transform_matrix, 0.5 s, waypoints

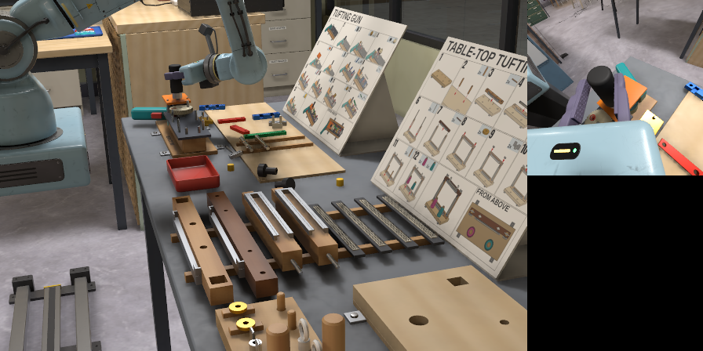R 425 315 894, -71 68 -16, 69 72 1, 37. Base. Camera 177 -1373 1218, 24 91 -33, 96 -27 -4
matrix: -0.119 0.690 -0.714 0.425 0.100 0.724 0.683 0.315 0.988 0.010 -0.155 0.894; gripper: 0.037
base: 0.000 0.000 0.000

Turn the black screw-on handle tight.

matrix: -0.479 -0.005 -0.878 0.411 0.001 1.000 -0.007 0.325 0.878 -0.004 -0.479 0.897
